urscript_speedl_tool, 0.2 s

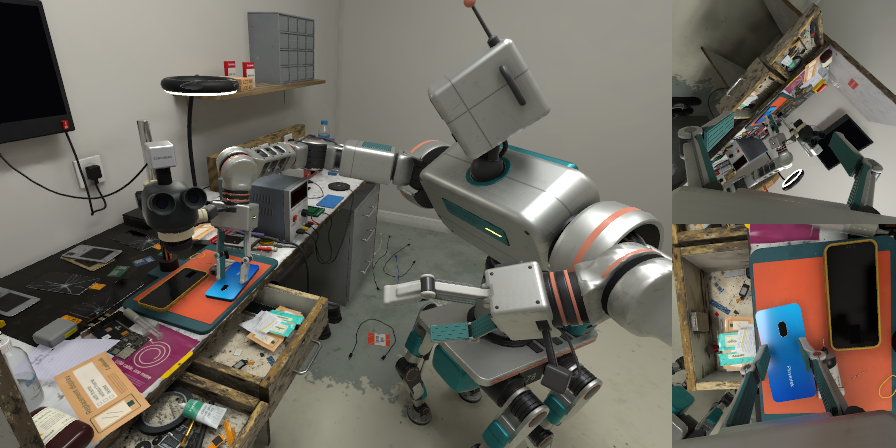R -241 514 781, -6 96 -26, -98 -1 22, 48. L 117 342 419, -81 47 35, -58 -72 -38, 144. Camera 654, 1 43 90, 100 -3 0

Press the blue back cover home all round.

speedl(in_tool([0.004, 0.000, -0.020, 0.00, 0.00, 0.00]), a=5) # right
rq_move(170) # right
speedl(in_tool([-0.114, 0.085, 0.147, -0.02, -0.18, 0.67]), a=5) # left
rq_move(0) # left
